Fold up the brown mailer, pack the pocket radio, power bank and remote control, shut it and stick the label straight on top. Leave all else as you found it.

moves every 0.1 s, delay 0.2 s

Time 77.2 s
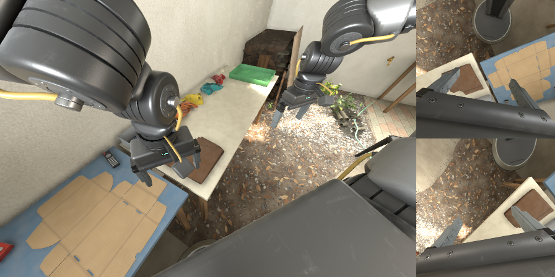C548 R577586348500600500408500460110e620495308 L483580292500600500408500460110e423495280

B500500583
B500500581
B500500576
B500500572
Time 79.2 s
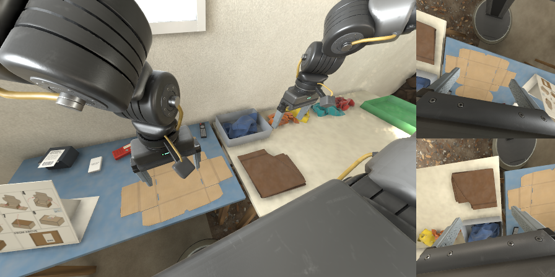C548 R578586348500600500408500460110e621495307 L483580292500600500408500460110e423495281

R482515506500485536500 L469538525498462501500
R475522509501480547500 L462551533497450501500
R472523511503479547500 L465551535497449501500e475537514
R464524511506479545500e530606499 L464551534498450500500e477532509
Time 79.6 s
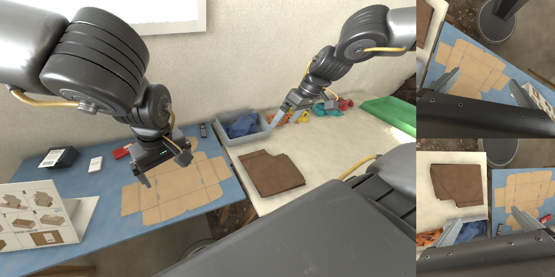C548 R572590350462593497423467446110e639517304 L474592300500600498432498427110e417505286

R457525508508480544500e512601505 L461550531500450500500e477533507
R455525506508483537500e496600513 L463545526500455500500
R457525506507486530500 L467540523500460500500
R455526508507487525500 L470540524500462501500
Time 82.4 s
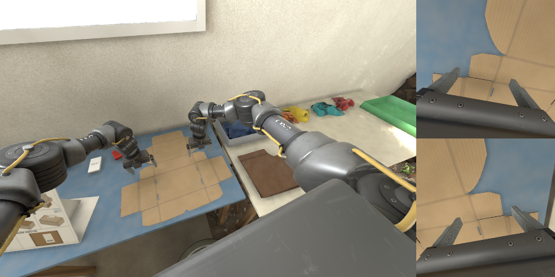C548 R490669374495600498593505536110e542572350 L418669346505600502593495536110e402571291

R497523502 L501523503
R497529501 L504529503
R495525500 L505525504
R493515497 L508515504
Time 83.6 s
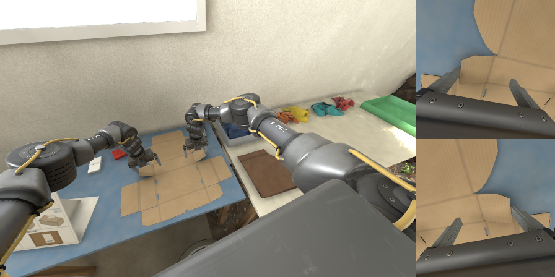C548 R483666372489599496593512535110e540572350 L425666350511599505592488536110e404571292

R470496488492499517460 L531496511505501482460
R480510492493499514460 L521510507504500485464
R485517494494500512460 L515517505503500487460
R489522495495500510466 L511521503502500489474
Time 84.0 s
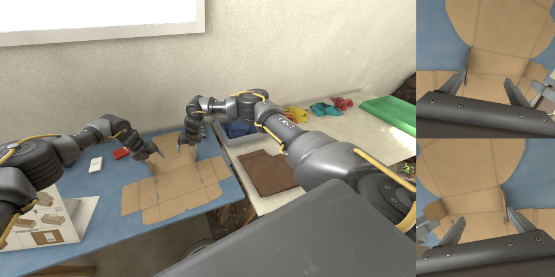C547 R473657370472596490589529535085e542570353 L434657355527595512589470534078e400569293

R491523496496500509472 L509519504503500490476
R488521496497500510500 L513519505504500491500
R485529492497501511500 L517528505504499491500
R487527493497501508500 L515527504503500493500
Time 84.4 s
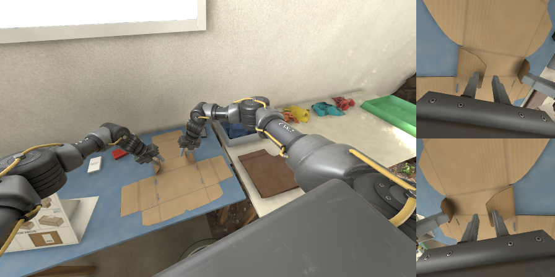C548 R468666366460590484584543533030e546578349 L440665355541590516584456532030e400577288

R493515498 L507516503
R497504501 L501504502
hold
hold
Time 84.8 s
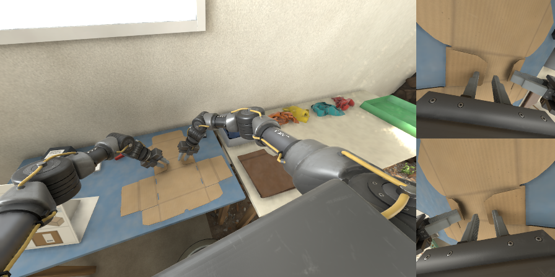C548 R465673364454587482581550531030e544585346 L444673356546587518581450531030e404584288

hold
hold
R513481498502500495509 L492482491498500505510
R526464494504500490521e525468514 L485465478496500509521
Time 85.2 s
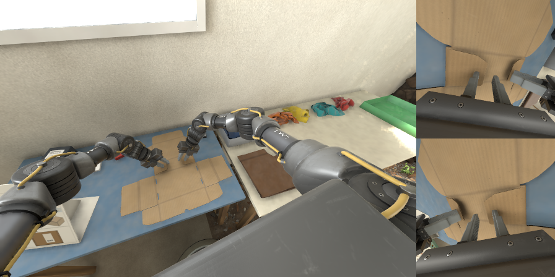C548 R465673365454587482581550531030e544585347 L443673356546587518581450531030e404584288

R538463483505500488500e533466515 L482464462495500513500
R544480469505499487524 L487480446495500513529e462479482
R546495460504499487500 L492495440495500512500e468488481
R545502458504500488515 L495502439495500511516
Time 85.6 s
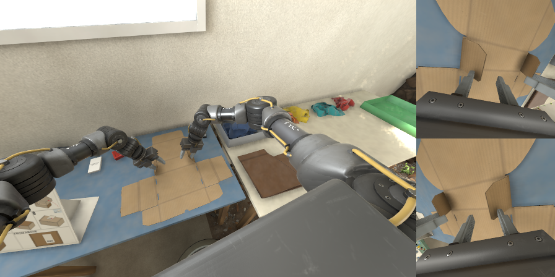C548 R477662359467593488587536534064e556575352 L438662343533594513587465533063e390574283

R543508456503500489500 L499508439495500511500
R541510454503500490517 L501510438496500510517
R539511452503500490500 L504512437496500509500
R538512451503500490517 L504512438496500509517
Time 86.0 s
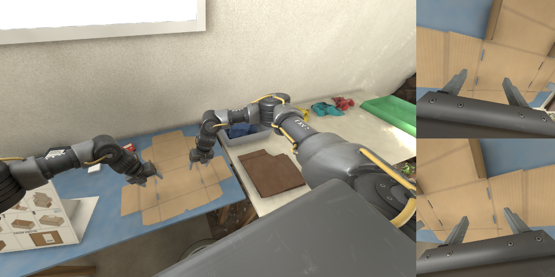C548 R494664342481598493591520535093e564575351 L437663319518598508591480535093e382574276

R537512452503500491500 L504512440496500509500
R534511456503499492500e491506498 L503512445496500508500
R523508470502499494500e490500501 L503508463
L501503484498500502500
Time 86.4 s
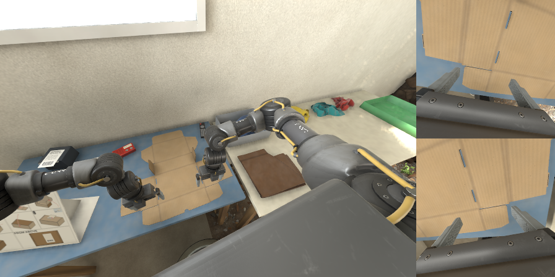C548 R509668323493600498593508536110e565579350 L439668296507600504593492536110e381578274

hold
R499500501
hold
R499507499 L501507500
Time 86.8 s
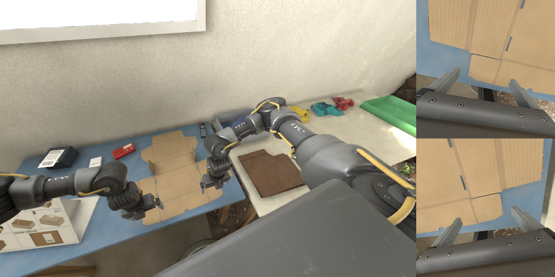C548 R512669320495600498593505536110e563578351 L439669292505600502593495536110e381579274

R498519498 L501519500
R497527497 L502527500500501500500
R495526498 L504526502
R493517498 L506517503
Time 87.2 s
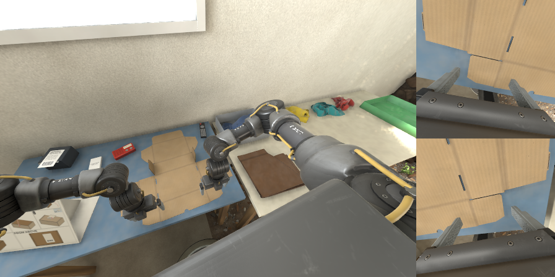C548 R511675320496600498593505536110e562583349 L439675292505600502593495536110e382583274

R491508496 L510508503e511504507
R490497496 L511497503
R490486496 L511486504
R491474498498501504500 L510474505501500496500
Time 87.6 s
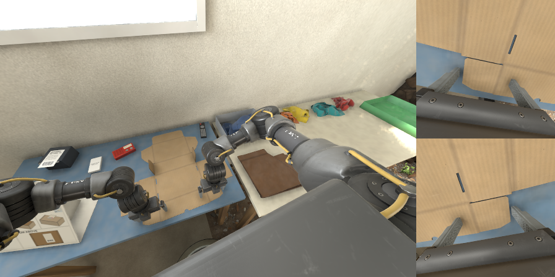C548 R508679319497600499593503536110e558586349 L442679293504600501593496535110e386585276

R485463494497501509500 L516464506503500492500
R475461490495500514500 L526461509506500486500
R464464485493500519500 L537464513507500481500
R461476485492500520477 L539475515507500480477
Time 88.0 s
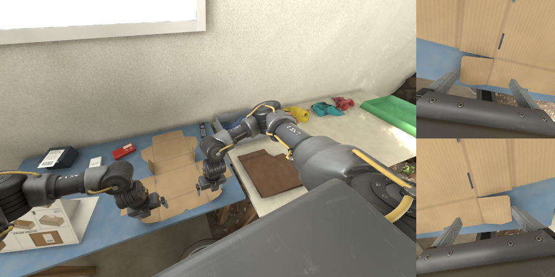C548 R505667318490599497593511535110e560579351 L445667295510599504593490535110e383579277

R467491487492500519500 L533491513507500481500
R477506491493500516460 L523506509505500483460
R483515493493500513474e526524492 L518515507504500485460
R488520495494500511468e524525491 L515521506504500486460
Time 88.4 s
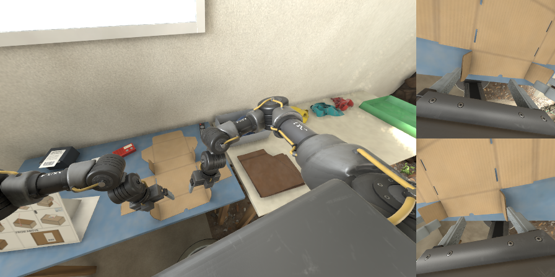C547 R493658315472595491589530535075e564578353 L455657300526596511590471534089e379578276

R492523497495500510500e524525490 L512525504504500488474
R488520496496500510480e521525489 L513524505505499488478
R484527492497500510500 L516528504505499489500
R486528492497500509500 L515528503504500491500
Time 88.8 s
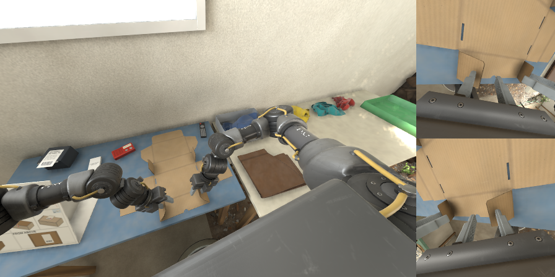C548 R490664311462591485585541533036e570584347 L460664299538591514585460533036e378585268

R491518496 L509517503502500495500
R497505501 L503505503
hold
hold
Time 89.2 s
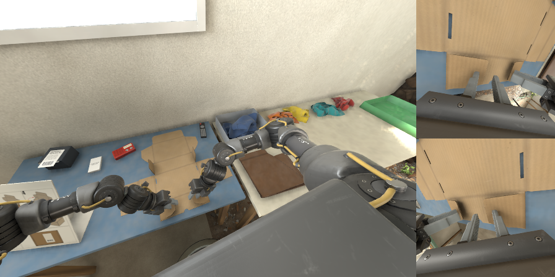C548 R486673310454587482581550531030e574595343 L464673302546587518581450531030e378595262

hold
hold
R500500499
R499500499
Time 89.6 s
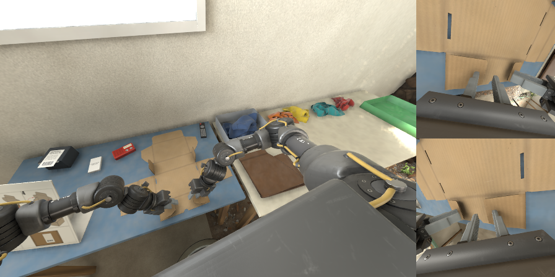C548 R486673310454587482581550531030e574595343 L464673302547587518581450531030e378596262

hold
hold
hold
R508483508502500496508 L489482501498500504509
R515467519503500491519 L476466504497500509519e493461518
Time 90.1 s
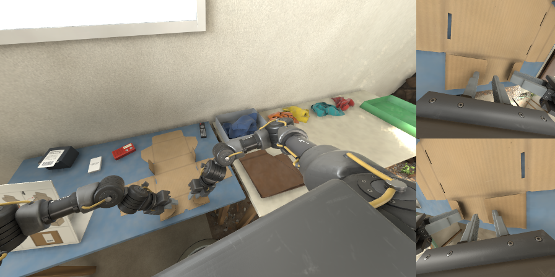C548 R485673310454587482581550531030e574595343 L464673302547587518581450531030e378596262

R520465534505500488500 L462464512496500512500
R523478543504500487524 L455478517495500512519
R526490550504500488500 L448491520495500512500
R528498551504500488512 L445498519495500512512
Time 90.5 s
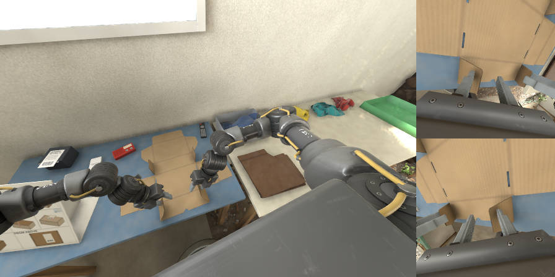C548 R491662319464592486586539533056e572584348 L454662304536592514586461533055e376584267

R533505547504500489500e507481504 L444505514495500511500
R537508543504500489512 L443508508496500511511
R541512539504500490500 L443512501497500510500
R544514537504500490511 L443514498497500510512
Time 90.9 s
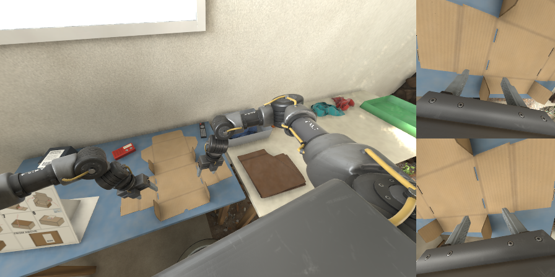C548 R505662340480598492591522535084e575573351 L430662311520598507591478535083e373574268

R545515535504500491500 L443515497496500509500
R542514533504500492500 L447514497497500509500
R528510522503500494500 L465509498498500506500
R512504509 L486504499
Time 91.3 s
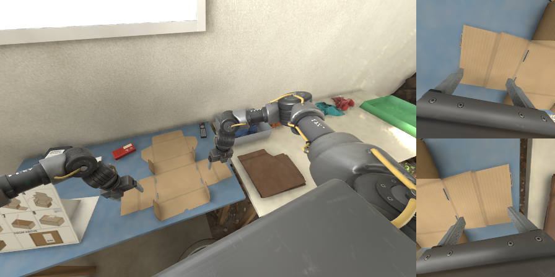C548 R520667352491599496593510536095e580572351 L410667310510599503593490536095e370573265

hold
hold
L501500499
R498507500 L501507501
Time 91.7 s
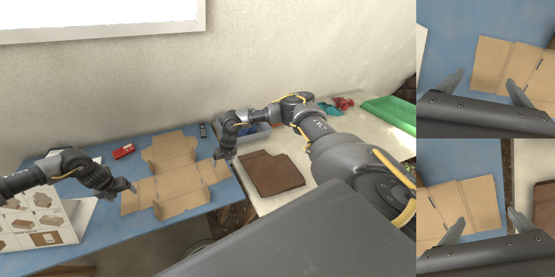C548 R525669356495600498593506536095e582572350 L404669310506600502593494536095e369573264

R496520502 L501520505e508509507
R495528501500501500500 L502528507500501500500
R494526500 L504526506
R492517498 L507517504
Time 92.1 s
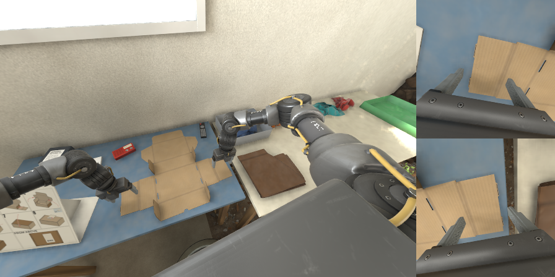C548 R524675357495600498593506536095e579576350 L404675312506600502593494536095e372576266

R490507496 L511507504
R490498495 L512499503
R491491497499499503500 L510491503501500497500
R494482499498500504500 L505482503
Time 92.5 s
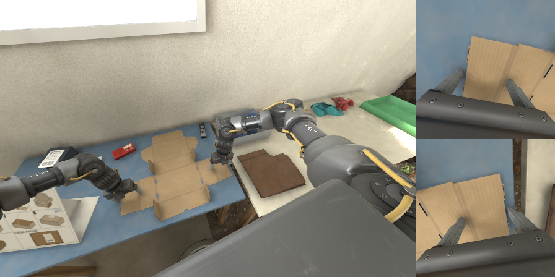C548 R521679356496600499593505535095e576579350 L407679313505600502593495535095e374578268

R492475497498500505500e507484503 L508475503502500496500
R488472494498500505500 L512472504502500495500
R484471493498500505500 L517471506502500494500
R491480497 L509480503502500495500
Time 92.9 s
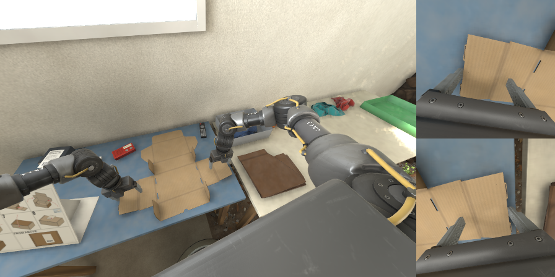C548 R519672355493600497593508535096e578575350 L408672313507600503593493535096e373575267

R507495504 L493495498501500497500
R522514508500500501500 L478515492500500499500
R526527509500500499500 L475527490499500501500
R518526506 L482527492
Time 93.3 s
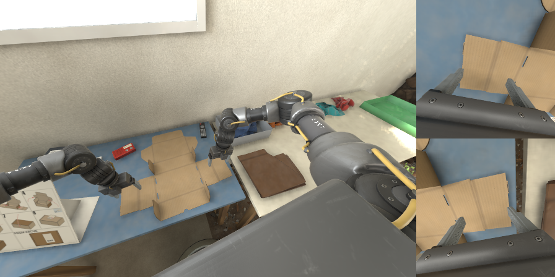C548 R521668356490599496593511535095e582572350 L407668313511599504593489535095e370572264

R509515503 L491515497
R502504501
R500500500501500500500
hold
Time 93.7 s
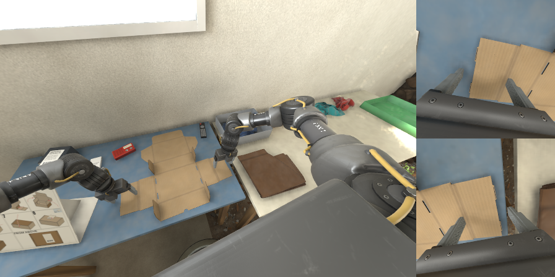C548 R526675357491599496593510535095e584575349 L402675311510599503593490535095e369576262

hold
R500500500
hold
R497504499 L503504500
R492510497 L508510502
R487512495 L513512503
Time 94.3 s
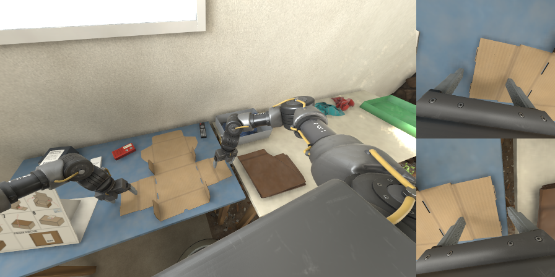C548 R526675358491599497593510535095e584575349 L402675311510599503593490535095e369576262

R484507495 L514507505
R486495495499500501500 L512495505501500499500
R489484496499499503500 L511483504501500497500
R490474497498500505500 L510471504502500495500
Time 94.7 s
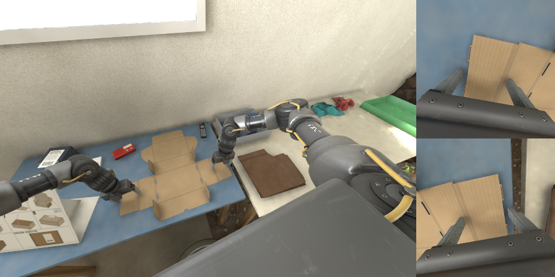C548 R521678356491600497593510535095e579578349 L406678312509600503593490536095e372579265

R486467495498500507500 L515466506503500493500
R481466492497500509500 L520466508504500492500e492483496
R476466491496499510500 L524467509504500491500
R474468490496499509500 L526468510503501491500
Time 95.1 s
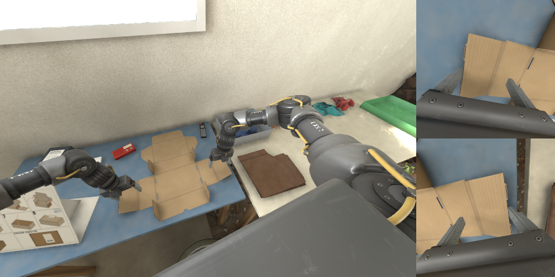C548 R518668355486599495593515535096e582573350 L410668314514599506592485536096e369573264

R472466490497500509500e499486503 L527468511503501491500
R470466488497500508500e495485504 L530467512503500491500
R467467487497500508500 L533468512503500492500
R463470486497500508487 L536470513503500492487
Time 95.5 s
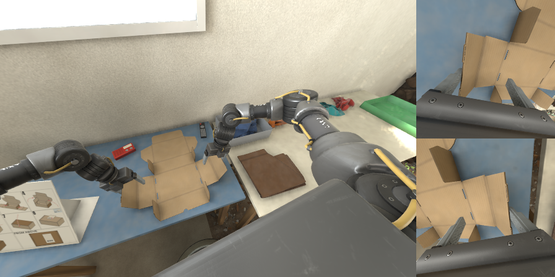C548 R508655351475596491590526534095e582567351 L420655317525596510590473534095e369568264

R460474485496500509500 L540474516503500491500
R458481484496500509465 L543481517503500491465
R456490483496500509500 L544490517503500491500
R465497487497500507500 L535497513503500493500
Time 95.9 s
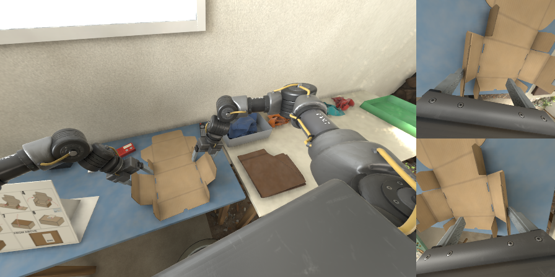C548 R495645346467593487587536533094e578565352 L432644322534593513587464533095e371566268

R481500493 L519500507502500495500
hold
R500499499
L501500499
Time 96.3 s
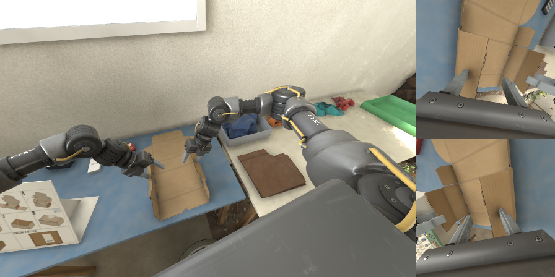C548 R482642341458589484584545531060e571567352 L446642327542589516583455532061e375568272

R500500500
hold
hold
hold
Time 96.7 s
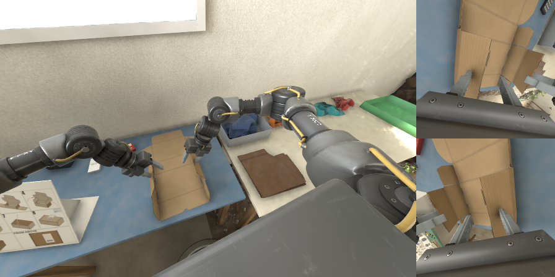C548 R482642341458589484584545532060e571568353 L446642327542589516583454532060e375569272

R512486502502500496500 L490485494497496505503
R524474501504500491494 L482473488493490510510e499468505
R531477490505500491500 L482476487489479511500e502469507
R531494475504500493489 L489493488487470509508
R529507468504500495500 L493504491487465508500e513489514
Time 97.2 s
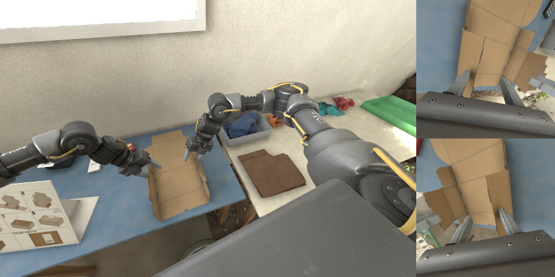C548 R486637341463592486586540532060e572563353 L443637325536592515584461538070e375563272

R526510470504501496500 L494507495488464507506e513487513
R522513471504501497500 L494510496489463506500e515485515
R517514473504501498500 L494512495491462505503e513490512
R513518476505501498500 L495514495493461505500
